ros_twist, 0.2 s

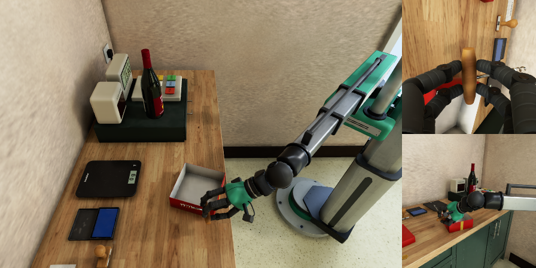R 172 977 102, 49 63 -61, 37 48 80, 15, tips 18 -15 145, 18 16 146, -18 15 146, -18 -15 145. Camera -72 1272 811, 49 -52 -70, -72 -69 1

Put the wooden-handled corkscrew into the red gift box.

twist: {linear: {x: 0.190, y: -0.115, z: 0.017}, angular: {x: 0.05, y: -0.04, z: 0.58}}
gripper: {position: 0.000}
thumb: {thumb_x: 0.000, thumb_y: 0.000, thumb_z: 0.000}
index: {index_x: 0.000, index_y: 0.000, index_z: 0.000}
middle: {middle_x: 0.000, middle_y: 0.000, middle_z: 0.000}
ring: {ring_x: 0.000, ring_y: 0.000, ring_z: 0.000}
